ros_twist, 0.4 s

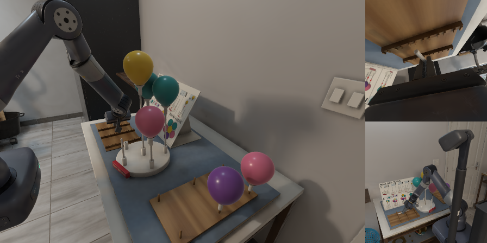R 483 317 905, -2 69 -73, -100 -1 1, 6. Base. Camera 321 -548 1340, 50 74 -45, 84 -54 5

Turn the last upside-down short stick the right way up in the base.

twist: {linear: {x: -0.010, y: -0.102, z: 0.081}, angular: {x: -0.87, y: 0.06, z: 0.10}}
gripper: {position: 0.000}
cmd_vel: {linear: {x: 0.000, y: 0.000}, angular: {z: 0.000}}
